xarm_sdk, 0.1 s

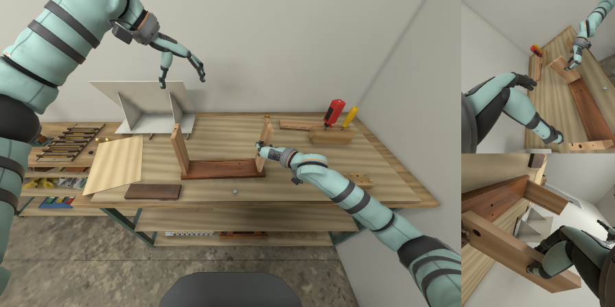R 551 -122 171, 93 4 -36, 1 99 13, 9, tips 9 20 104, 18 41 105, 3 42 105. L 558 127 402, 0 0 -100, -42 91 0, 81, tips 13 14 101, 18 -93 102, 3 -94 103. Base. Head 0 42. Camera 116 0 584, 69 0 -72, 0 -100 0
right.set_servo_cartesian([550.7, -122.2, 170.6, 160.8, 67.3, 161.6])
right.set_gripper_position(93)
right.move_thumb(8.5, 20.2, 104.2)
right.move_index(17.6, 40.7, 105.0)
right.move_middle(2.9, 42.4, 104.9)
left.set_servo_cartesian([557.6, 127.4, 402.1, -179.8, 0.1, -155.1])
left.set_gripper_position(850)
left.move_thumb(12.8, 14.3, 100.7)
left.move_index(18.0, -92.9, 101.7)
left.move_middle(3.4, -93.5, 103.2)
base.move(0.0, 0.0, 0.0)
head.move(-0.1, 42.0)

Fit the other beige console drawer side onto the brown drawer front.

right.set_servo_cartesian([550.8, -122.4, 168.6, 161.2, 67.4, 161.9])
right.set_gripper_position(0)
right.move_thumb(13.1, 52.1, 92.2)
right.move_index(15.6, 21.3, 94.9)
right.move_middle(4.1, 35.3, 101.6)
left.set_servo_cartesian([557.7, 127.5, 402.0, -179.8, 0.1, -155.1])
left.move_thumb(12.9, 14.5, 100.7)
left.move_index(18.1, -92.8, 101.7)
left.move_middle(3.5, -93.4, 103.2)
base.move(0.1, -0.1, 0.0)
